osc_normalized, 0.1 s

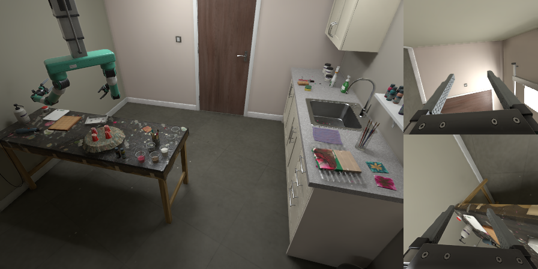R 461 -141 130, 50 57 -65, -83 12 -54, 80. L 574 267 344, 71 -68 21, -14 15 98, 80. Base. Camera -2086 302 1225, 65 -48 -58, -60 -80 -1

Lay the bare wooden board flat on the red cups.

[-0.018, 0.073, -0.023, 0.013, 0.035, -0.001, -0.99, -0.062, 0.067, -0.150, 0.063, 0.146, -0.008, -1.00, 0.000, 0.000, 0.000]
